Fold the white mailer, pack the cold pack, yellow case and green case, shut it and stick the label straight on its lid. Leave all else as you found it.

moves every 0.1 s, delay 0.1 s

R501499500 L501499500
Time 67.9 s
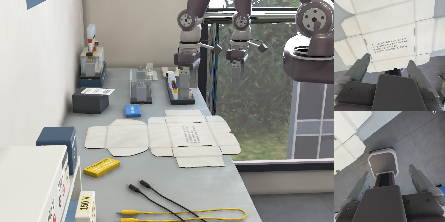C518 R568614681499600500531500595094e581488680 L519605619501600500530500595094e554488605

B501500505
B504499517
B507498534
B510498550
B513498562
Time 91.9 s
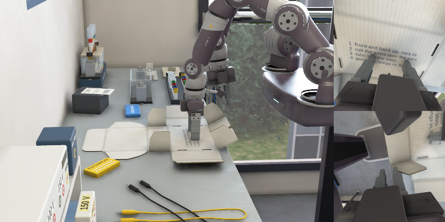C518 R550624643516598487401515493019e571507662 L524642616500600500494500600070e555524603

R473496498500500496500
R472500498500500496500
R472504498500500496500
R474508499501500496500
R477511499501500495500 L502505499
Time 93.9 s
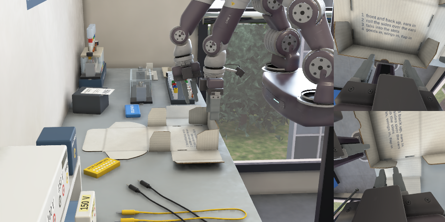C518 R520620643518598487402517493020e556514662 L539624616500600499494501600070e572508600

R438499498499501512500
R439500498500501512500
R439501497500501513500
R443508496499501513500
R451517495499501513500
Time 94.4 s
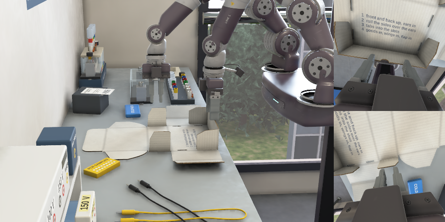C518 R489620641498599486400497494020e546522662 L538624616500600499494501600070e572508600

R469525495499501512500
R488527495500501509500
R499518496500500506500 L501506500
R501507498
hold
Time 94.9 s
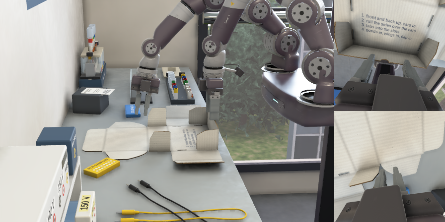C518 R478631639483598485402482495020e540532660 L538624616500600499494501600070e572508600

hold
R505501499
R509501498
R509497499
R509493500499500501500
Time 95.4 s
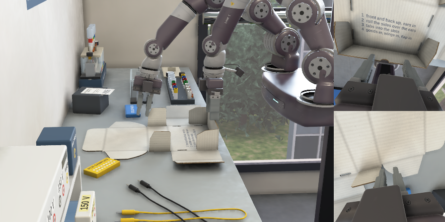C518 R480631638482597485402482495019e541531660 L538624616500600499494501600070e572508600

R511491501499500503500
R513489501500500504500
R517488501500500504500
R519488501500500505500
R523489501500500505500
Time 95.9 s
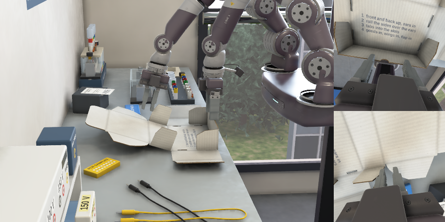C518 R484625639475595484404474496019e547523660 L538624616500600499494501600070e572508600

R525491501500500505500
R527494501
R528498502500500500500
R528502502
R528506502
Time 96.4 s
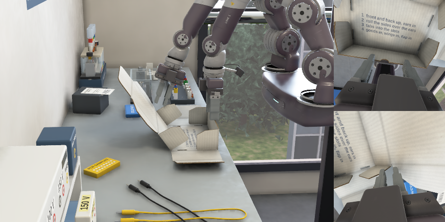C518 R496621640467593484406466497019e557515661 L538624616500600499494501600070e572508600

R524508501
R521509501
R521510501503500494500e495496494 Le496504502
R522510502506500490500
R517508502507500488500
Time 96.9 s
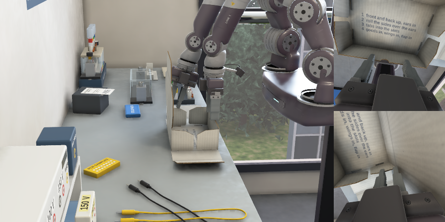C518 R508624640472595487404471496020e561512661 L539624616500600499494501600070e572508600

R511504502506500489500
R508502501505500490500
R509501501504500489500
R510500501505500488500
R510500501505500487500
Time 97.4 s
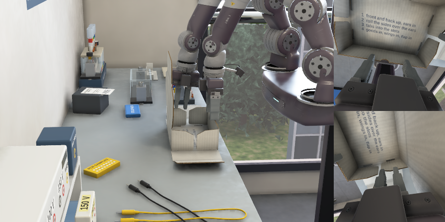C518 R513625641490599496401490495020e558512658 L539624616500600499494501600070e572508600

R506500501504500491500
R503500501
hold
hold
R508500499500499498534
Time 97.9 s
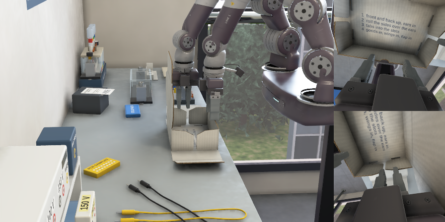C518 R515625641499600500400499494020e556514656 L539624616500600499494501600070e572508600

R513499499500499497500
R510503499
R504508500500500500500 L498504499
R501507500 L497495493
L496486484
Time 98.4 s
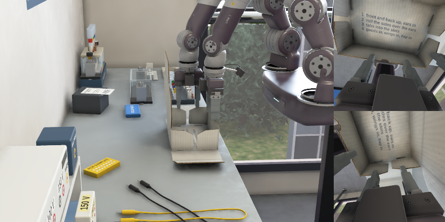C518 R519625641500600500400500494053e558512656 L539624616500600499494501600070e572508600

R500506500500500499500 L495483467
L494486452
L493493444
L492497443
L492500443
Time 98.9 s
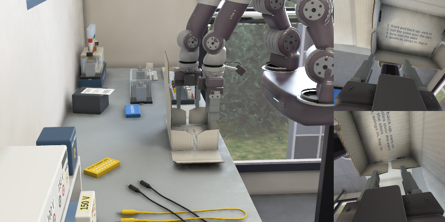C518 R519625641500600500400500493053e558512656 L536618595500600500494500600070e575504589

L492503443
L492505443
L491506443
L491506443
L491507443
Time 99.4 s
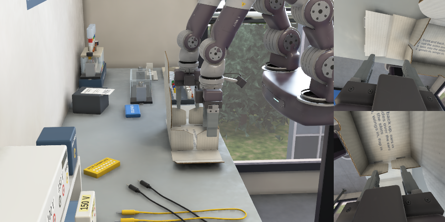C518 R519625641500600500400500493054e558512656 L532620566500600501494499600070e571506574

L491507443
L491507444
L491506449
L493504458
L496502474
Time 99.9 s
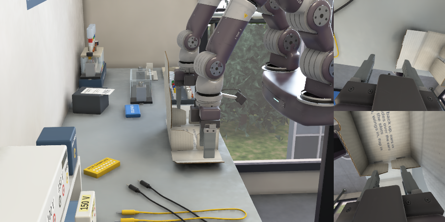C518 R519625641500600500400500494053e558512656 L528624539500600501494499600070e567512559

hold
R500506500
L499499501
L499500501500500500500
hold
R500506500500500499495 L500504501
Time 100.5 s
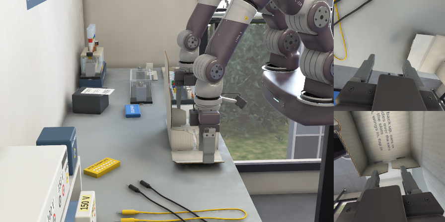C518 R519625641500600500400500494053e558512656 L527624534500600500494500600070e566513555

L499512503
L499521504
L500526504
L500525503
L500523503
